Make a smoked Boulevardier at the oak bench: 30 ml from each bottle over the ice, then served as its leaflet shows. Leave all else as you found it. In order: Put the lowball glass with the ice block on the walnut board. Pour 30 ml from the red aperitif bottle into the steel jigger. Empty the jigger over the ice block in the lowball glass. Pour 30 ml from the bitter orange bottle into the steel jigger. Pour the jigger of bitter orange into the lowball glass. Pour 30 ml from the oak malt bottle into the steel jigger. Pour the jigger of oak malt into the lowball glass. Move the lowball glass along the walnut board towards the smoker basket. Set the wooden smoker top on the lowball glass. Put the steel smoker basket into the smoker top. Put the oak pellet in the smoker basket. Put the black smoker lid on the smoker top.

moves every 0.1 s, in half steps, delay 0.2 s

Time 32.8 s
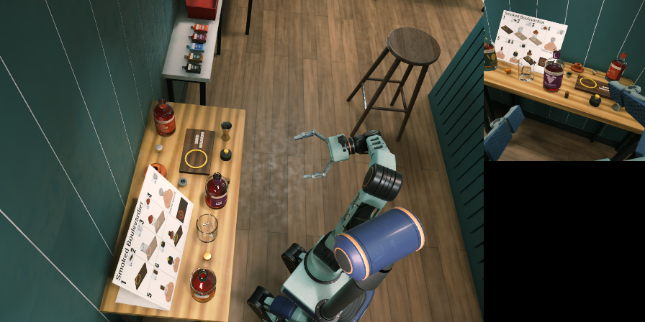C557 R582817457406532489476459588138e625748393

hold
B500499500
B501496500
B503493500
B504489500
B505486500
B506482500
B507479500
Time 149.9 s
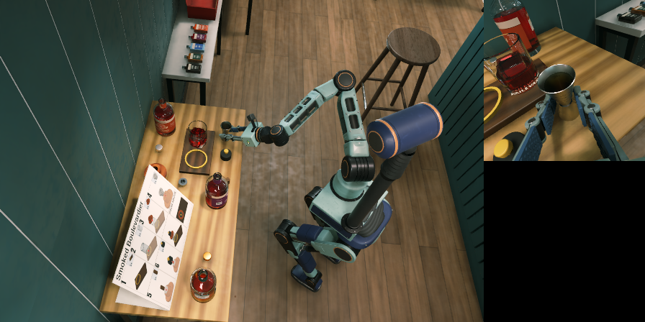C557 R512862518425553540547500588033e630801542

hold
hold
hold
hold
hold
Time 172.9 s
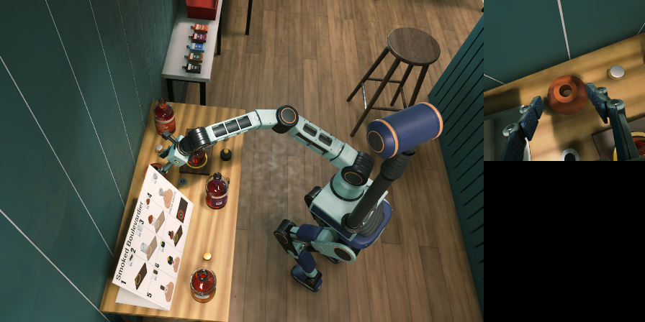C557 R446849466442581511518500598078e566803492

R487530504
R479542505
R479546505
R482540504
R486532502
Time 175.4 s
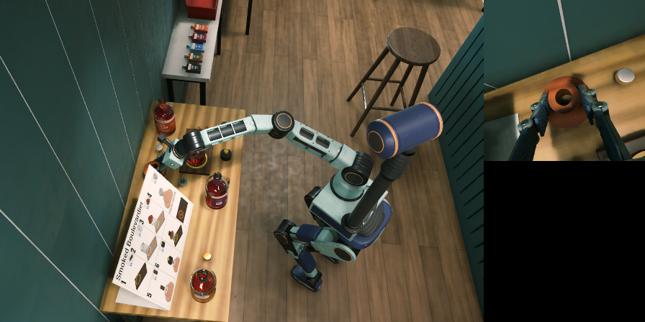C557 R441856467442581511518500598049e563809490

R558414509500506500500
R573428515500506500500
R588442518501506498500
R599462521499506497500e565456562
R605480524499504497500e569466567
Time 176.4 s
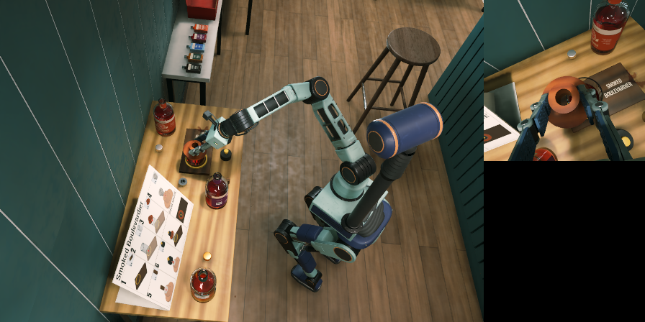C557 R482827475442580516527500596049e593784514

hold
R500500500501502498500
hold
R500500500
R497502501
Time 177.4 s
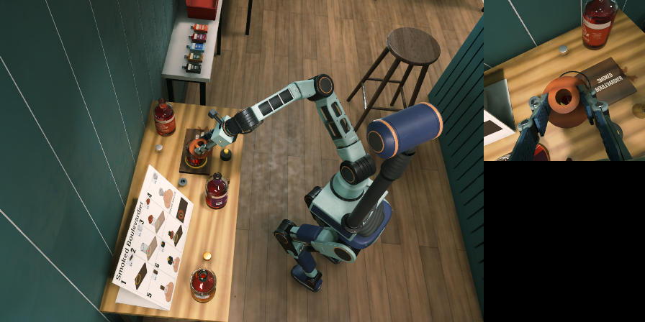C557 R487829479444581517528500596049e598783517

R481514520
R491516509
R496516503
R500516500
R502516501
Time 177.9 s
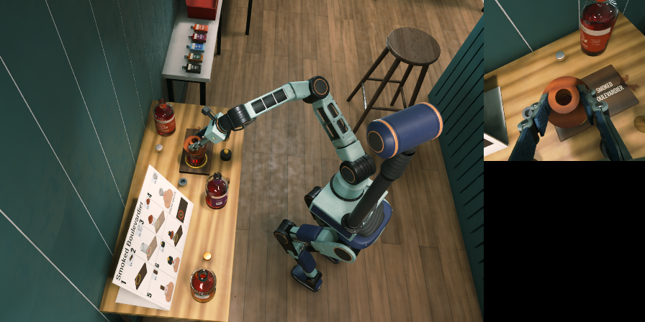C557 R481833484443581517528500596049e595787518

hold
hold
hold
R500506500500500500529
hold
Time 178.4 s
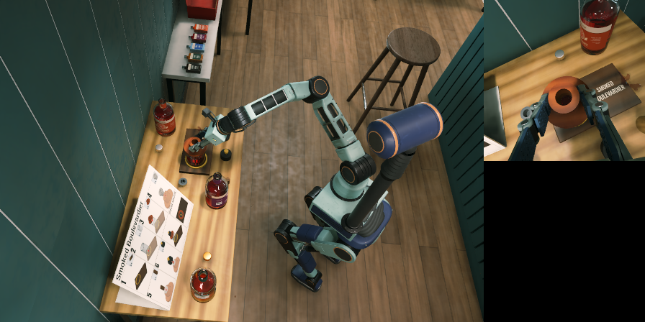C557 R482835484443580517528500596049e595788519

hold
hold
R500498500
hold
hold
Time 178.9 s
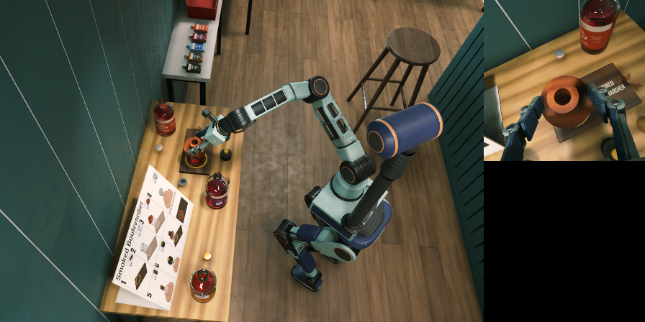C557 R482836484443580517528500596078e595788519

hold
R508484497
R514466494
R521452481499500497500
R521446468498500495482
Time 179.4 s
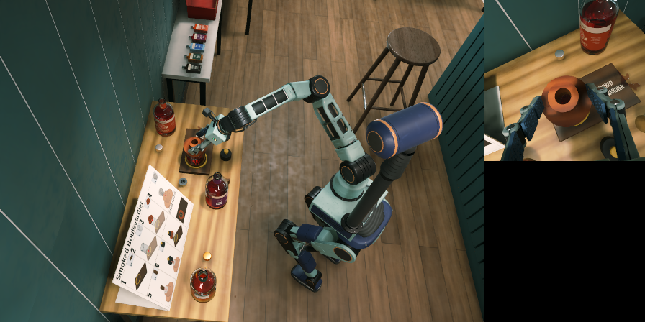C557 R483833484443580517528500596078e595787519

R514444442499500493500e481478463
R508452423498500490500
R497472409496500487500
R486496412497500485500
R475534429496500482500
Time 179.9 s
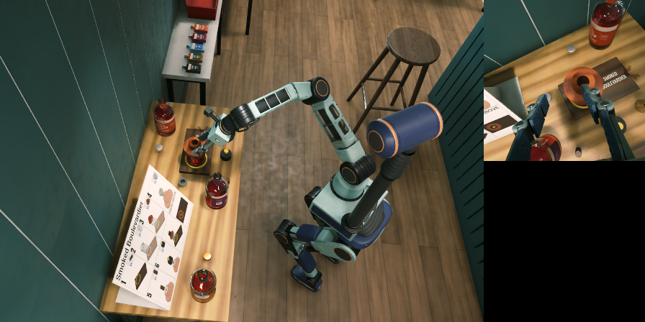C557 R486819469448584515528500596060e593781510

R468568448495500484500
R464586473496500487500
R465590485496500489500e456552485
R469586495497500492500e463552493
R473578500496500494500
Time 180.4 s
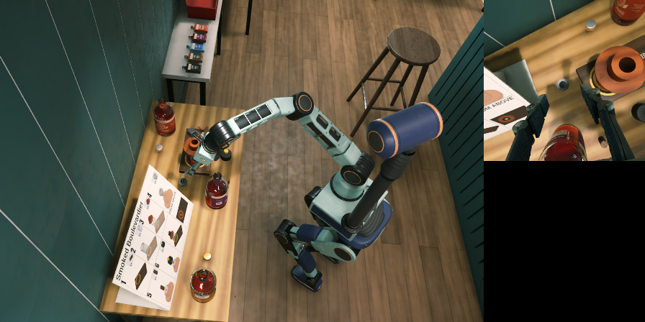C557 R479834455462592512528500596060e577786495

R479558501497498496500
R487538500499498497500
R493520501
hold
hold
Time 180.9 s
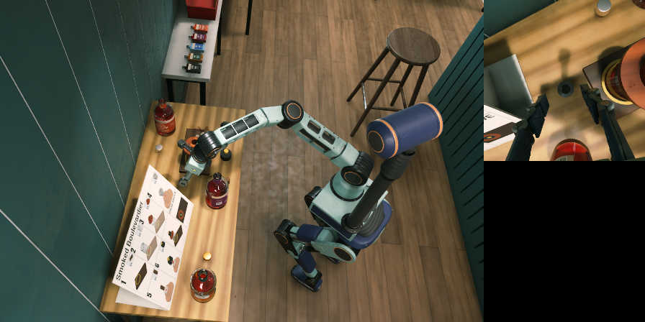C557 R473851454467594510528500596060e570797493

hold
R497512501
R494528504
R491540504
R489540504
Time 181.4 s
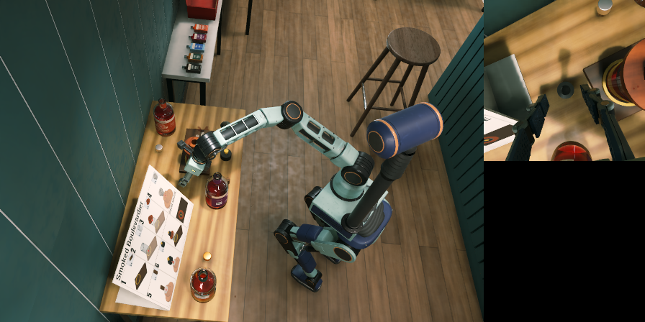C557 R472853455467594510528500596060e569798493

R489536504
R492528503
R496516503
hold
hold
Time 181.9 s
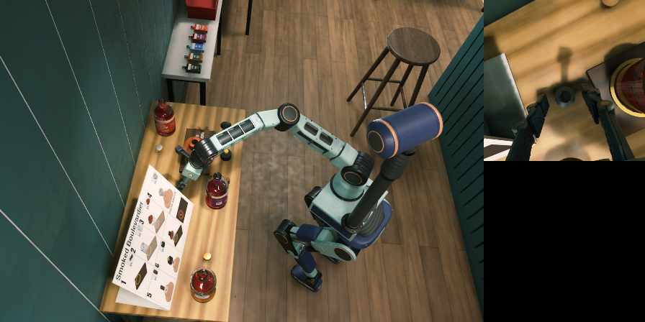C557 R470862456467594510528500596060e567802494

R500498500500500500460
R500500500500500500460
R501500498500500500460
R500500500500500500460
R500500500500500500464
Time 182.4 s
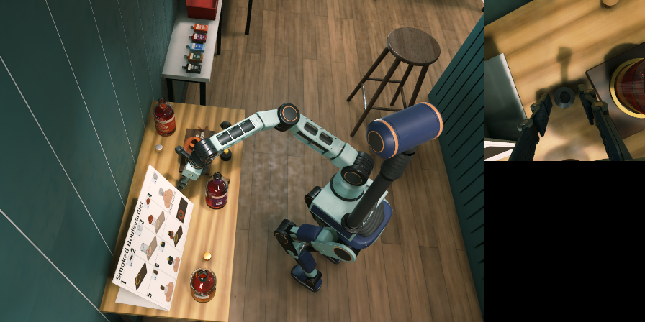C557 R470862456467594510528500596043e567802494

hold
hold
hold
R500478500
R500452500
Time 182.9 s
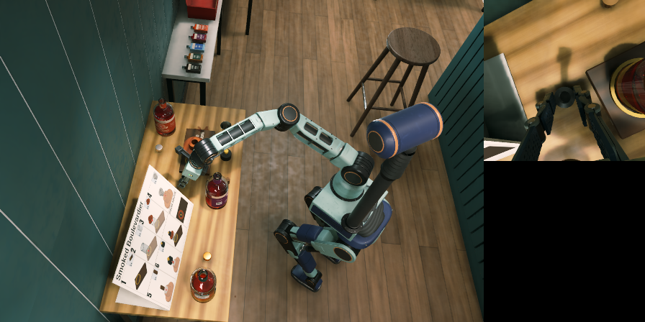C557 R470863456467594510528500596034e567802494

R504426504
R505410512e509470487
R510400521e513468488
R513402527
R519408541
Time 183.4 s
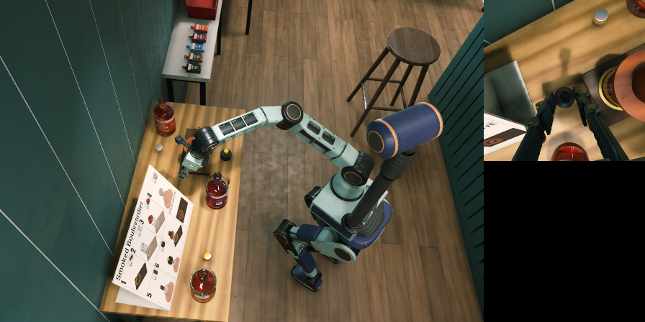C557 R471845458467594509528500596034e569797492

R526418556
R532438570
R534460574
R528482564
R521494547
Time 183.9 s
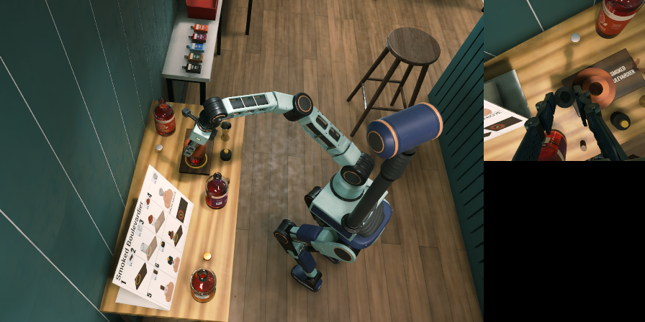C557 R477824470467594510528500596034e576787495

R511502523
R504500506
hold
hold
R495504513
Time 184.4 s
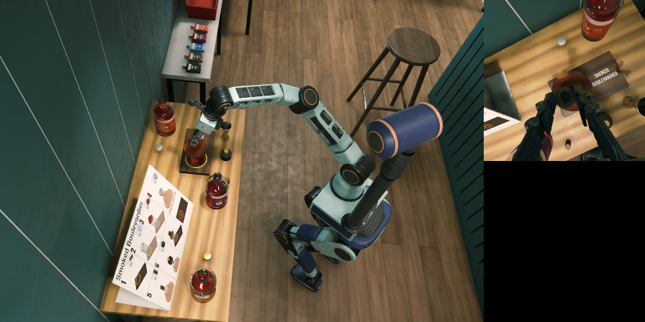C557 R482821481467594510528500596034e582785502

R494508526
R495516522
R498522508
R500522500e498512513
R500518500
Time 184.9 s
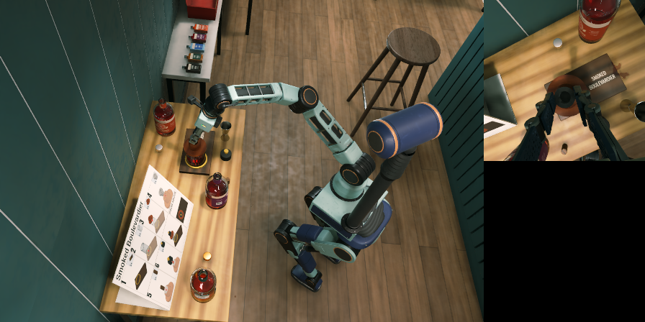C557 R481824484467594510528500596034e582786503

hold
R500504500
R500500500
hold
R500500500
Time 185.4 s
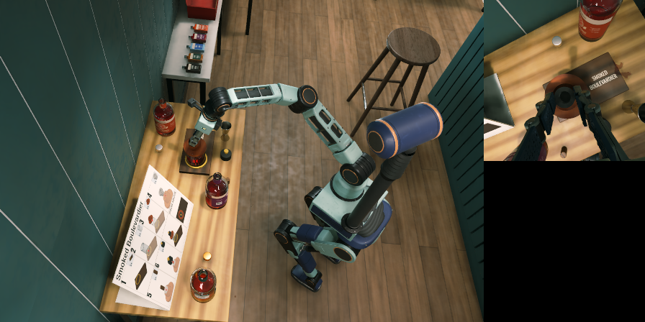C557 R481827484467594510528500596034e582788506

R500508500
R500514500
R500510500
R500504500500500500526
R500502500
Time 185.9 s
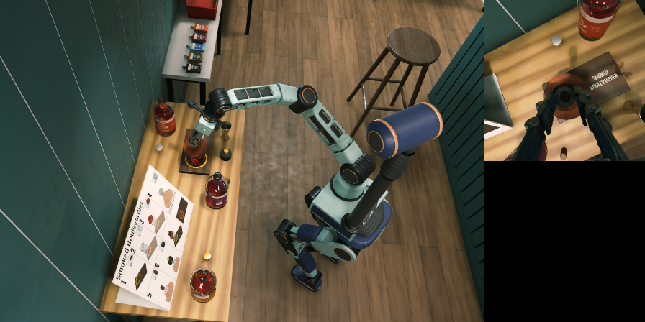C557 R481829484467594510528500596034e582788506

hold
hold
hold
hold
hold
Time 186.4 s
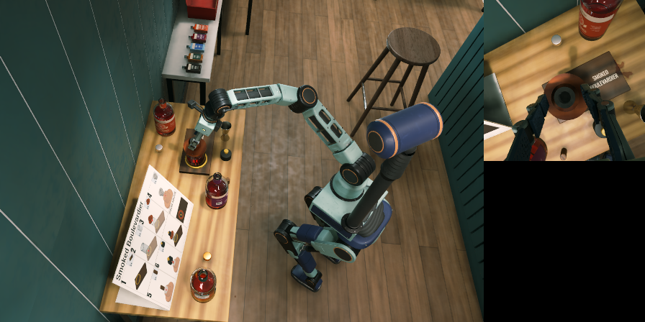C557 R481829484467594510528500596060e582789506

hold
R505482498
R515466497
R535470489500496500500
R554486482500492500484
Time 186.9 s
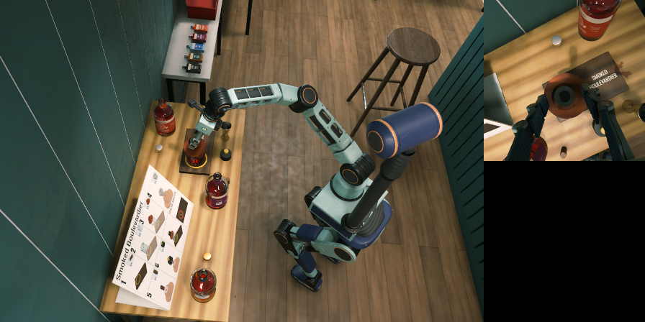C557 R482827484467594510528500596060e583788506

R572506474499488502500
R583524466499484502500e558496554
R582540458500482500500e549506549
R573550454500482500500e538508540
R567558451500482500500e530512533
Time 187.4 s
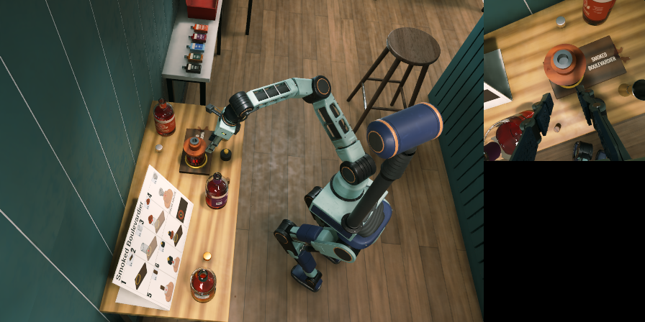C557 R499827477464593506517500598044e595784515

R563564451498482499500e521516529
R550562454498484499500e511518522
R541558458498486499500e503518515
R532548467498490499500e499516511
R521532477500494500500
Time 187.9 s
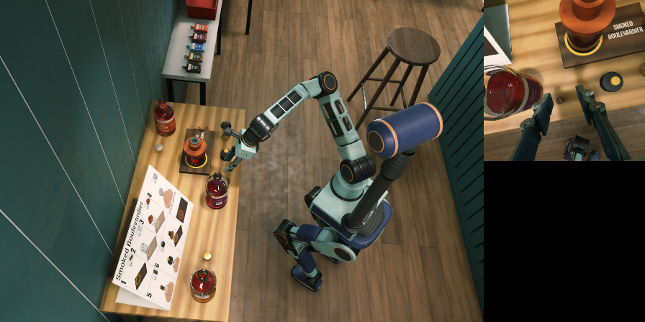C557 R516843464462593501501499600044e603786524

R510516489500496500500
hold
R500500500
hold
hold
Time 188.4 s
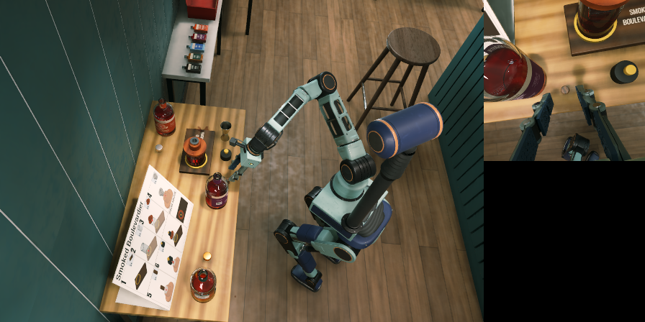C557 R520849460462592499497500600044e603789526

hold
R495514502
R488528501
R487538500
R485542499
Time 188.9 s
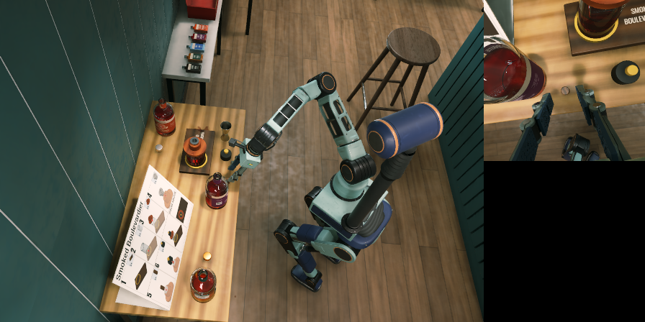C557 R519850459462592499497500600044e603789526

R487538500
R491530500e487518503
R497516501
hold
hold
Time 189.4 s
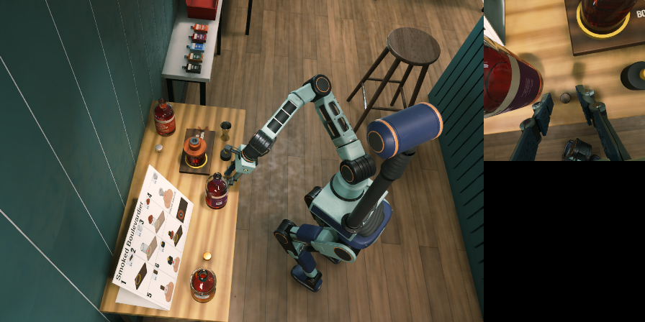C557 R516861459462593499497500600044e599793526

R500500500500500500460
R500500500500500500460
R500500500500500500460
R500500500500500500467
hold
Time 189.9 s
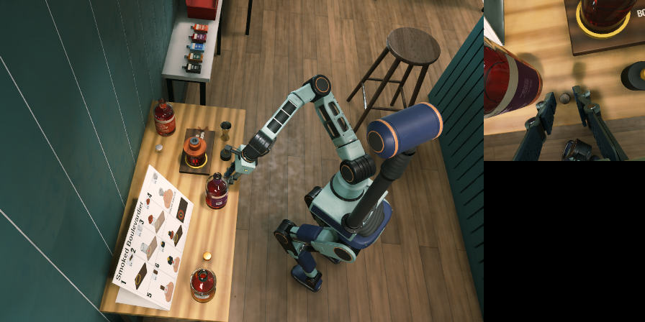C557 R516861459462593499497500600033e599793526

hold
hold
hold
R497480501
R493458505500502500500
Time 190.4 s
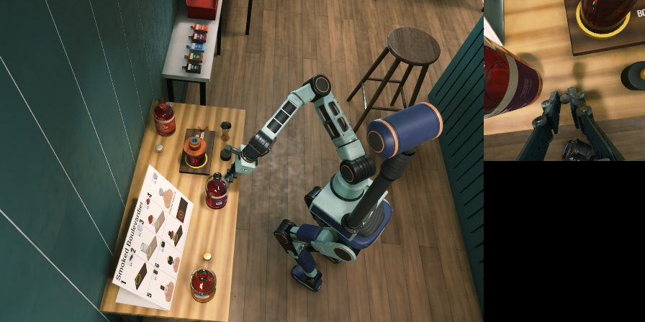C557 R516861459462593499497500600017e599793526

R478438516500510500500
R464426527500514500500
R456420534500516500500e489478477
R453418535500518500500e485480472
R451418534502520501500e484474465
